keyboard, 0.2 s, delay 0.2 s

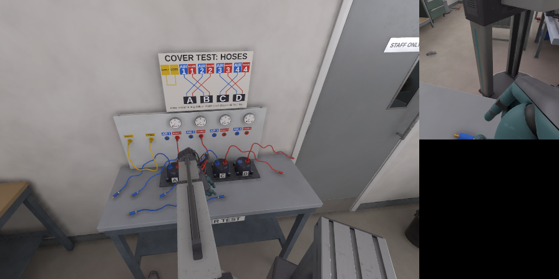R 22 764 633, 56 79 24, 9 23 -97, 8, tips 15 28 122, 15 67 123, 6 36 87, -8 32 78, -19 32 71. Base. Head -64 35. Camera 1696, 0 58 82, 100 0 0

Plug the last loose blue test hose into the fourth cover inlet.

> f4 k1
